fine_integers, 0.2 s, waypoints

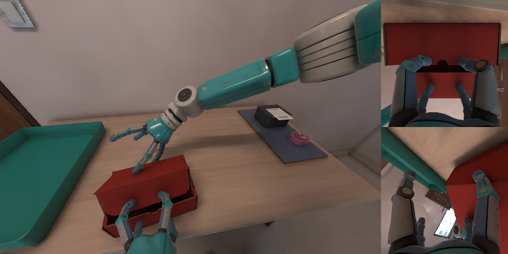R 450 12 912, -2 82 -57, -99 6 11, 126, tips 0 -72 123, 72 0 123, 0 73 123, -73 0 123. L 288 5 881, 91 -9 -40, -21 73 -65, 68, tips 0 40 123, 40 0 123, 0 -41 123, -43 0 123. Base. Head -23 38. Camera 155 -34 1199, 73 -31 -61, -39 -92 0
45049,1238,91197,-15633,17561,9379,12610,0,-7236,12340,7236,0,12286,0,7268,12291,-7300,0,12318,28757,465,88073,-6805,19089,-5692,6792,0,4045,12314,3982,0,12338,0,-4087,12304,-4256,0,12289,0,0,0,-4056,6603

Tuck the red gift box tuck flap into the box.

45505,1228,91050,-15803,17149,8985,12610,0,-7228,12344,7260,0,12290,0,7355,12362,-7229,0,12326,29666,581,87229,-6774,19033,-5701,7143,0,4130,12316,4070,0,12341,0,-4331,12318,-4584,0,12307,36,-1,-4,-4056,6600
